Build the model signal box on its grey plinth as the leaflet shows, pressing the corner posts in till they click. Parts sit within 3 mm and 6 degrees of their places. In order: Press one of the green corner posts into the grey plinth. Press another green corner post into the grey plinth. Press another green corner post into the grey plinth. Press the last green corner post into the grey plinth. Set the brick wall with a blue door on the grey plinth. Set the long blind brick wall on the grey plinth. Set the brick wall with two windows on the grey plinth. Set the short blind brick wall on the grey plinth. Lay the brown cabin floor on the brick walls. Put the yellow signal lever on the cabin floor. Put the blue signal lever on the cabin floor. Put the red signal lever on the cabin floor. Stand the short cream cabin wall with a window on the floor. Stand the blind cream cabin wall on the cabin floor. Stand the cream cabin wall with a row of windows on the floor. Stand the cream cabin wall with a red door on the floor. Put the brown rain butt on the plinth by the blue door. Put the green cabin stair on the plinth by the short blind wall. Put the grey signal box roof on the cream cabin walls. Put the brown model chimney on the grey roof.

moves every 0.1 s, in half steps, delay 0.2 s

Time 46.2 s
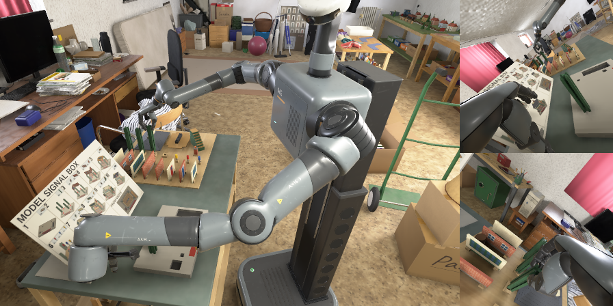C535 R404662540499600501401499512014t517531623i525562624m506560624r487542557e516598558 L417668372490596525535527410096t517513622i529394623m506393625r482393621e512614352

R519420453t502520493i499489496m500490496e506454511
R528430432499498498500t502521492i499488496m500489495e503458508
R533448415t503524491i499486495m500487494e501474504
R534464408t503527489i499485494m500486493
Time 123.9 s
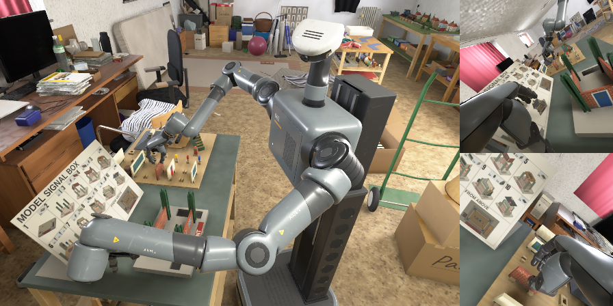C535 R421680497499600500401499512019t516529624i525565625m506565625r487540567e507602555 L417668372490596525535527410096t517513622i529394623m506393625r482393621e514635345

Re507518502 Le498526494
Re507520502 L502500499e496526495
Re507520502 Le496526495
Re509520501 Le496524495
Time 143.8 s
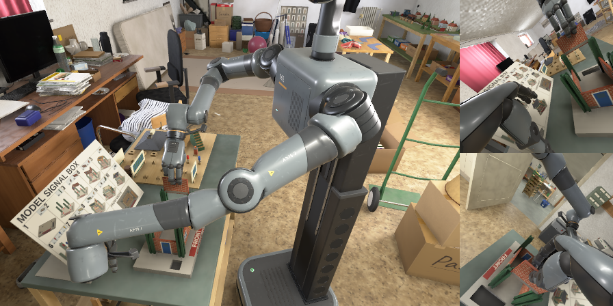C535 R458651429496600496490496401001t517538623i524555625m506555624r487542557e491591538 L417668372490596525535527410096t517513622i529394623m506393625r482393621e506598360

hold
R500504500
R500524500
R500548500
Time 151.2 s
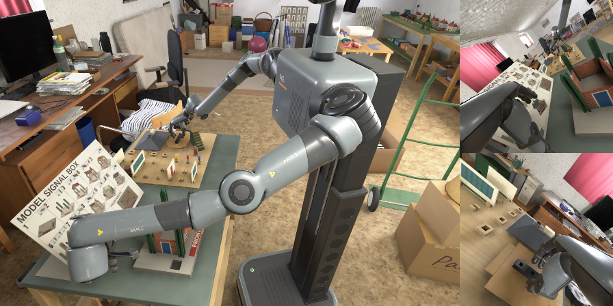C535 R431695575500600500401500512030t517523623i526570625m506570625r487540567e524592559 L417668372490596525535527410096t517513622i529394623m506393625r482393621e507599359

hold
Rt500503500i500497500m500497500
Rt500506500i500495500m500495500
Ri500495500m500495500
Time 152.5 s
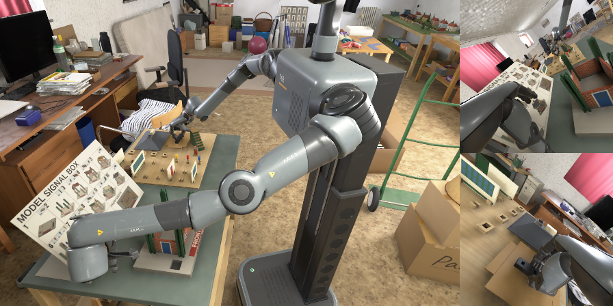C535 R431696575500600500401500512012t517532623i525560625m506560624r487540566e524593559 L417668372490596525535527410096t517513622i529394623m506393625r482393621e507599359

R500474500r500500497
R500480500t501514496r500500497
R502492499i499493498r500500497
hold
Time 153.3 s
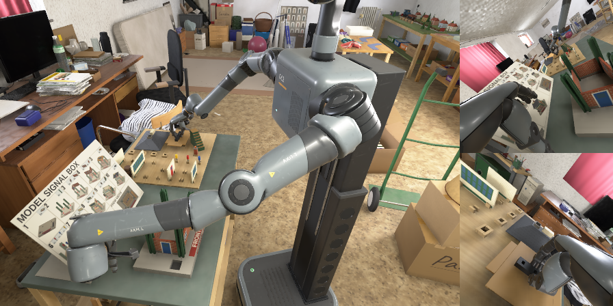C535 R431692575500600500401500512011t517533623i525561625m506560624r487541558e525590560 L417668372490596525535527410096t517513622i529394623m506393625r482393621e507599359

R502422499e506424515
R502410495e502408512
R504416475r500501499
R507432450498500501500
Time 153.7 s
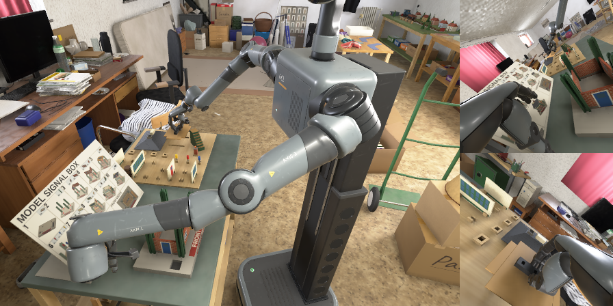C535 R431677575499600501401499512011t516533623i525560624m506560624r487542557e526575563 L417668372490596525535527410096t517513622i529394623m506393625r482393621e506599359

R511448426
R513458408
R514466399
R512472395
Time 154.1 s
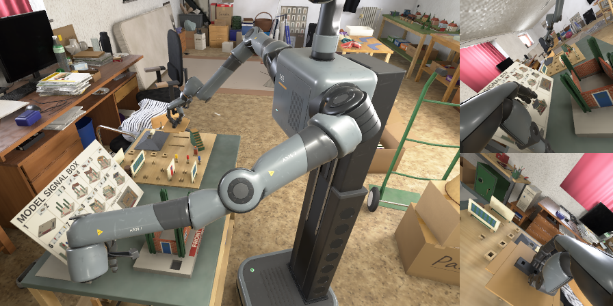C535 R433665559499600500401499512011t516533623i525560624m506560624r486543557e530565564 L417668372490596525535527410096t517513622i529394623m506393625r482393621e506598360

R512478393
R514482394
R514484394
R513484393
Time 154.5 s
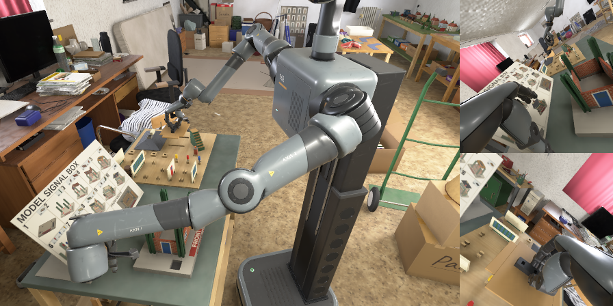C535 R436660536499600500401499512011t516533623i525560624m506560624r486543557e531564564 L417668372490596525535527410096t517513622i529394623m506393625r482393621e506599359

R513486393
R513488393
R513490393
R513492393e470574481
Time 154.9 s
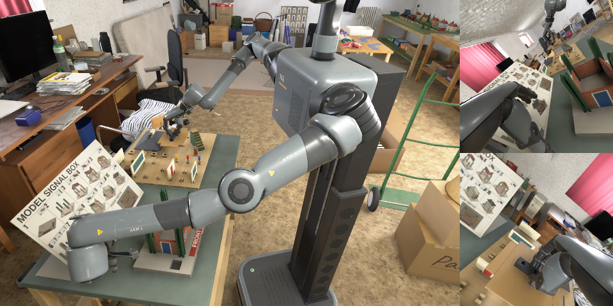C535 R439657513499600500401499512011t516533623i525560624m506560624r486543557e529575564 L417668372490596525535527410096t517513622i529394623m506393625r482393621e506599359

R513492393e462576473
R513492391e460580466
R513494391e454580455
R513494393
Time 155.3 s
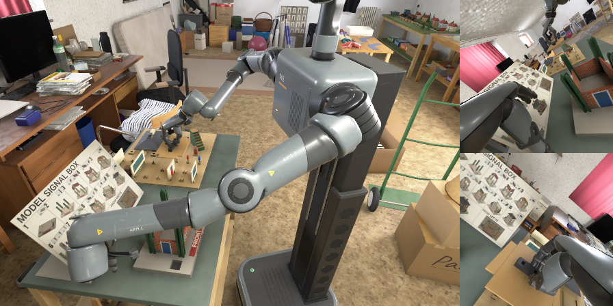C535 R442655489499600500401499512011t516533623i525560624m506560624r486543557e521593558 L417668372490596525535527410096t517513622i529394623m506393625r482393621e506599359

R513494393
R513494393
R513496393
R515498392e450546418
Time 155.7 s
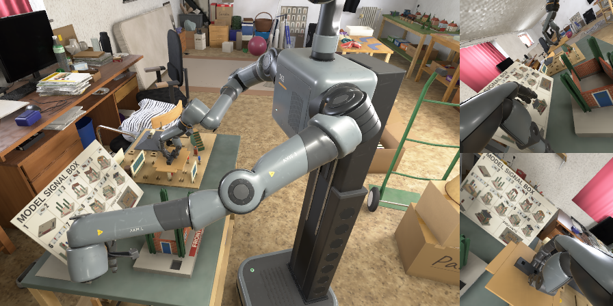C535 R445654465499600500401499512011t516533623i525560624m506560624r486543557e510609544 L417668372490596525535527410096t517513622i529394623m506393625r482393621e507599359

R515498392e451536414
R513498393e456532410
R513500393e463528405
R513502393e468522403
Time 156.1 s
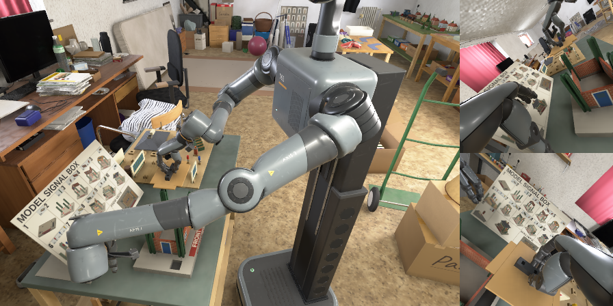C535 R448654441499600500401499512011t516533623i525560624m506560624r486543557e500618524 L417668372490596525535527410096t517513622i529394623m506393625r482393621e506598360

R516504394e473516403
R514504401t503514496e479510410
R511506421e488504428
R508508446498498501500
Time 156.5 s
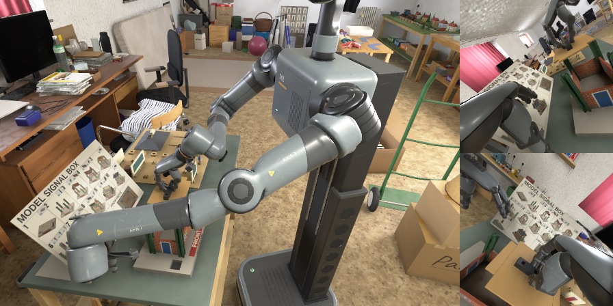C535 R451655418499600500401499512011t517533623i525560624m506560624r486543557e494622503 L417668372490596525535527410096t517513622i529394623m506393625r482393621e506599359

R504504475
R502502495
hold
hold
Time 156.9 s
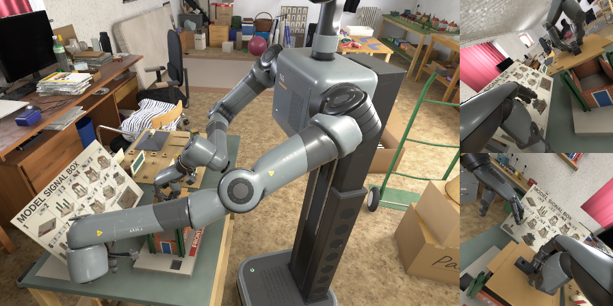C535 R452656411498600500401498512011t517533623i525560624m506560624r486543557e493622496 L417668371490596525535527410096t517513622i529394623m506393625r482393621e506598360

R500504500499500498500
R497508499500500496500
R498512501
R500516500
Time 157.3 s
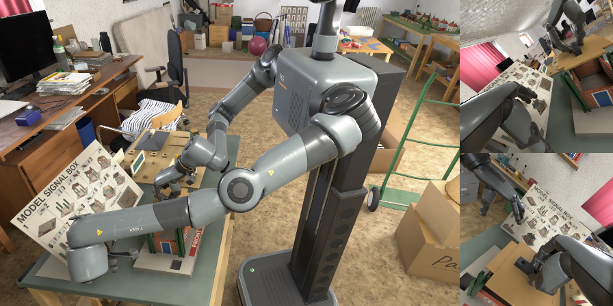C535 R452657411500600500401500512011t517533623i525560624m506560624r486543557e493622496 L417668372490596525535527410096t517513622i529394623m506393625r482393621e506598360

R502518499
R502516499
hold
R500502500
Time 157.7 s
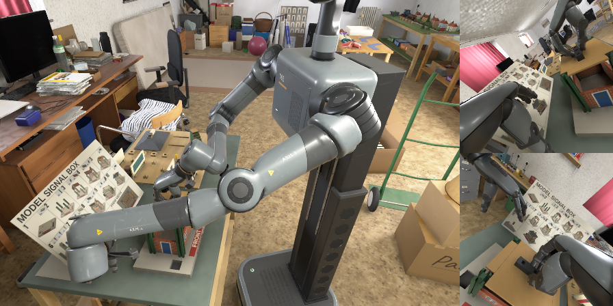C535 R452661411500600500401500512011t517533623i525560624m506560624r486543557e494623496 L417668372490596525535527410096t517513622i529394623m506393625r482393621e506598360

hold
hold
R500522500
R500548500t501514496m500494498
R503560501
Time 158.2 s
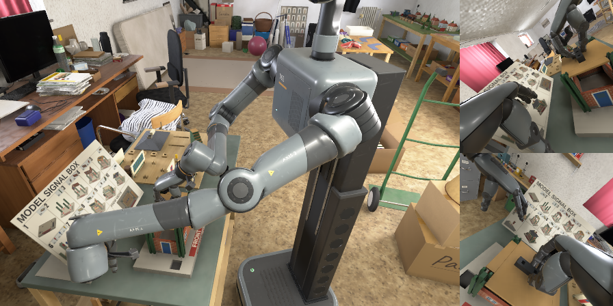C535 R452662411500600500401500512011t517533623i525560624m506560624r486543557e495623497 L417668372490596525535527410096t517513622i529394623m506393625r482393621e506598360

R502560499e507508502
R500548500
R500530500
R501514502
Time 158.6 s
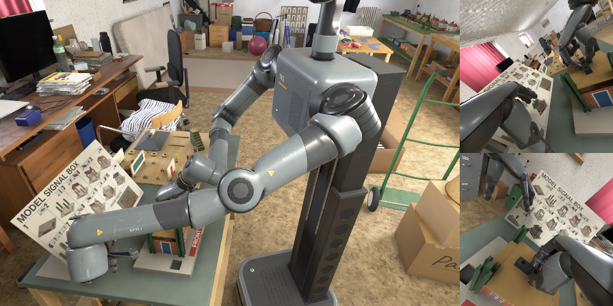C535 R452675411500600500401500511011t517533623i525560624m506560624r486543557e497625496 L417668372490596525535527410096t517513622i529394623m506393625r482393621e507599359

R501502502
hold
hold
R500502500t501510497i500494498m500495498
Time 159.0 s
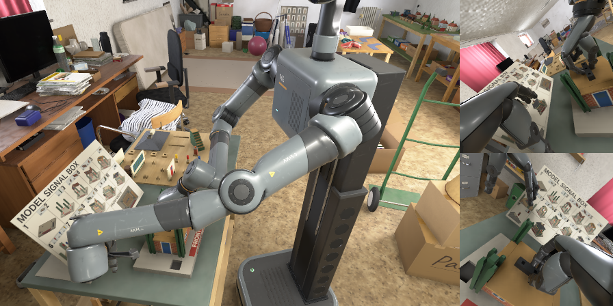C535 R452678411500600500401500512011t517533623i525560624m506560624r486543557e497626496 L417668372490596525535527410096t517513622i529394623m506393625r482393621e507599359

Rt500504499i500498499m500498499
Rt500499500i500501500m500501500
Rt500499500i500501500m500501500
Rt500498500i500502500m500502500
Rt500498500i500502500m500503500
Rt500495500i500505500m500506500r500499502
Rr500499505
Ri500504500r500498506
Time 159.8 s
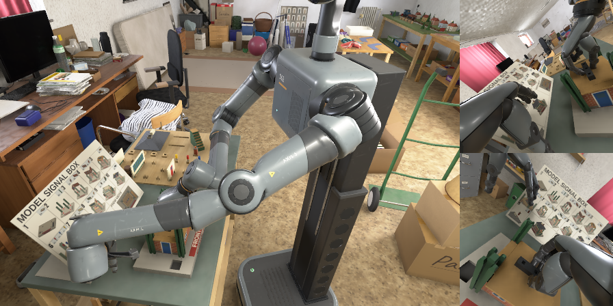C535 R452678411500600500401500512018t516530623i525563624m506564624r486543557e497626496 L417668372490596525535527410096t517513622i529394623m506393625r482393621e507599359

Rr500498506
Rr500499505
hold
Rr500500502
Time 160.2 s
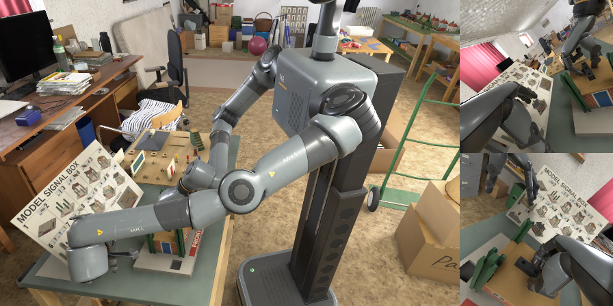C535 R452678411500600500401500512026t516526623i525568624m506568624r487540564e497626496 L417668372490596525535527410096t517513622i529394623m506393625r482393621e507599359

Rr500500501
hold
R500496500i500501500
R500474500i500499500
R499450503
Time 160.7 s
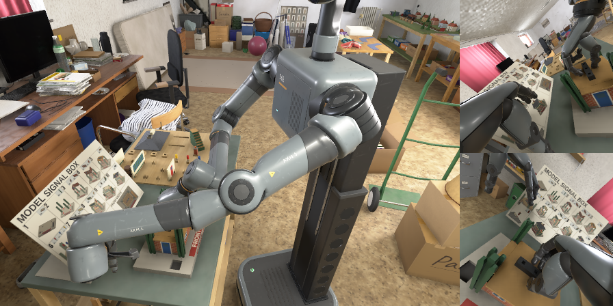C535 R452678411500600500401500512026t516526623i525568624m506568624r487540566e497626496 L417668372490596525535527410096t517513622i529394623m506393625r482393621e507599359

R499430515
R497420533e486482531
R493430560501500502500e490480555
R488450583e502484574
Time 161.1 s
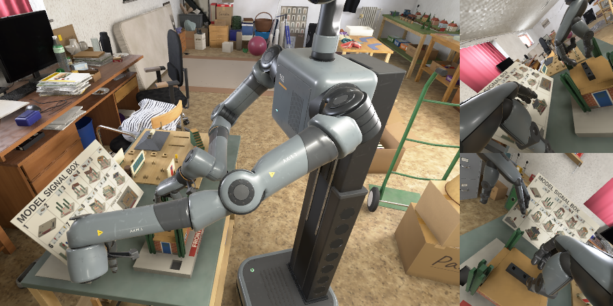C535 R452664414500600500401500512025t516526623i525567624m506568624r487540566e495623500 L417668371490596525535527410096t517513622i529394623m506393625r482393621e506599359

R487472599e515486586
R487486603501500502500e523482592
R487496603e530476593
R487504603e536472591
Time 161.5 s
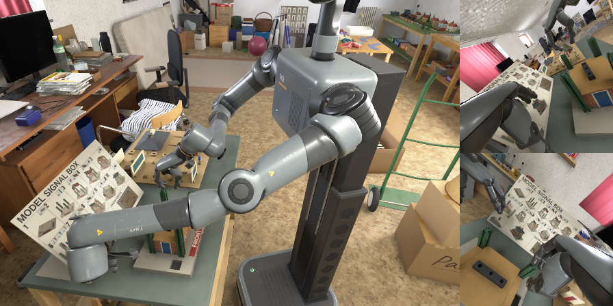C535 R449656434498600500401498511025t516526623i525567624m506568624r487540566e498620519 L417668372490596525535527410096t517513622i529394623m506393625r482393621e506599359

R489512602501500502500e543468587
R489516602e545462581
R486518601501500502500e547456574
R486522601501502502500e547452568
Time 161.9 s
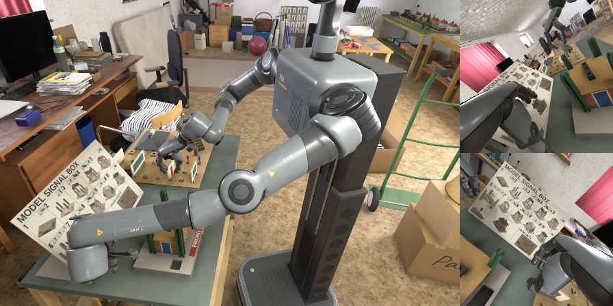C535 R446658457497600500401497511025t516526623i525567624m506568624r487540566e507612539 L417668372490596525535527410096t517513622i529394623m506393625r482393621e507599359

R488526600501502502500e546448562
R488528600501500502500e545448554
R487530599501500504500e543448546
R487532599e537450537
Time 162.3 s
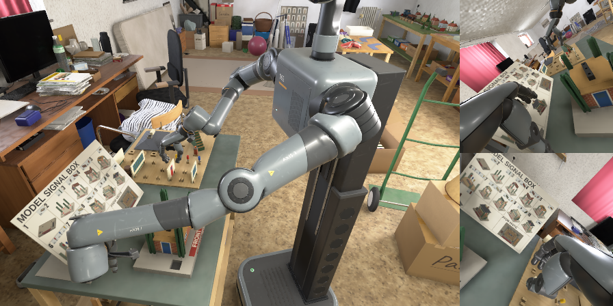C535 R443663479496600500401496511025t516526623i525567624m506568624r487540566e517601553 L417668372490596525535527410096t517513622i529394623m506393625r482393621e506598360

R487534599e533454531
R489538596501500502500e531460525
R488542594e525472516
R490544593501502502500e523484511
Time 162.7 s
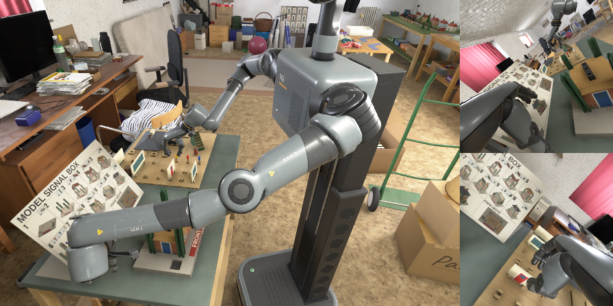C535 R440671501495600501401495511025t516526623i525567624m506568624r487540566e525591560 L417668372490596525535527410096t517513622i529394623m506393625r482393621e506599359

R490550589501502502500e519498506
R489552581e516508503
R493546560e512518498
R497536537e509518497
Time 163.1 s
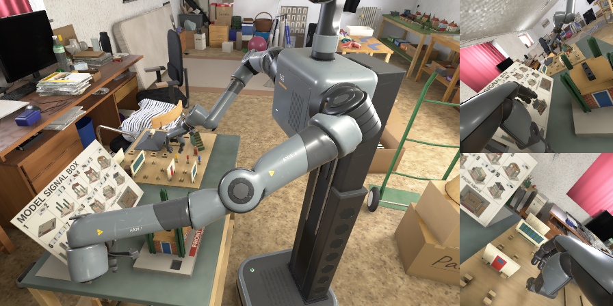C535 R438682520494600501401494512025t516526623i525567624m506568624r487540566e529590561 L417668372490596525535527410096t517513622i529394623m506393625r482393621e507599359

R498520518501500502500e503510497
Re502504499
R500498500
hold
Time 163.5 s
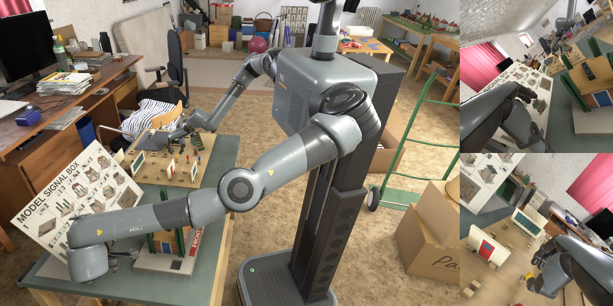C535 R437687526493600501401493512025t516526623i525567624m506568624r487540566e530592561 L417668372490596525535527410096t517513622i529394623m506393625r482393621e506598360

hold
hold
R497514499
R497528499498500501500
R497530499
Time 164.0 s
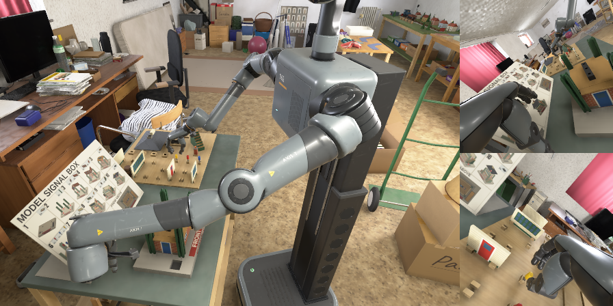C535 R437687526493600501401493512025t516526623i525567624m506568624r487540566e530593560 L417668372490596525535527410096t517513622i529394623m506393625r482393621e506599359

R500524500
R502514499
hold
hold
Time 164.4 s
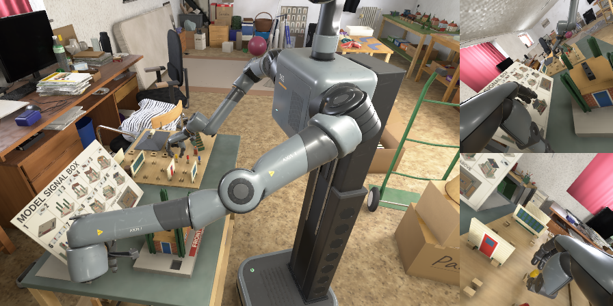C535 R436693525493600500401493512025t516526623i525567624m506568624r487540566e530598559 L417668372490596525535527410096t517513622i529394623m506393625r482393621e506599359

Rt500502500i500498500m500497500
Rt500504500i500496500m500495500
Rt500504500m500495500
R500500500t500504500i500496500m500495500
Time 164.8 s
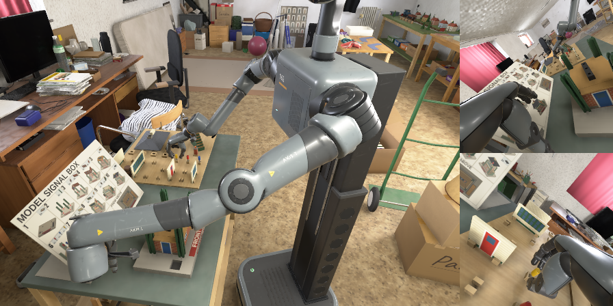C535 R437693525493600500401493512022t517527623i525565624m506565625r487540566e530598559 L417668372490596525535527410096t517513622i529394623m506393625r482393621e506599359

Rt500504500i500496500m500495500
Ri500496500m500495500
Rt500504500i500496500m500495500
Rt500504500i500496500m500495500
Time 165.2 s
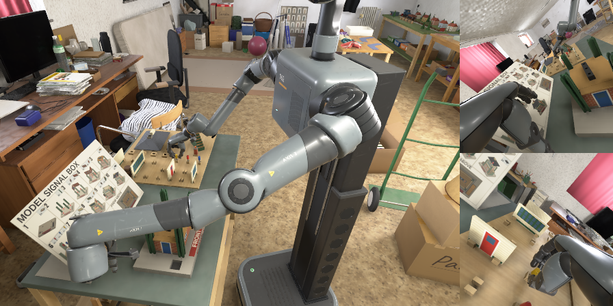C535 R437693525493600500401493512011t517532623i525560624m506559625r487540566e530598559 L417668372490596525535527410096t517513622i529394623m506393625r482393621e506599359

Rt500504500i500496500m500495500
Rt500499500i500496500m500500499
Ri500495500
Rt500502499i500498500m500498499
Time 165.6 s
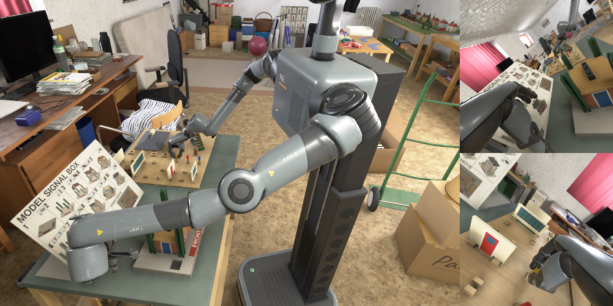C535 R437693525493600500401493512006t517534624i524556625m506556625r487540566e530598559 L417668372490596525535527410096t517513622i529394623m506393625r482393621e506599359

Rt501509498i500499499m500495499r500500499
Rt501514496i500497498m500493498r500500497
hold
Rt501511497i500496498r500500497
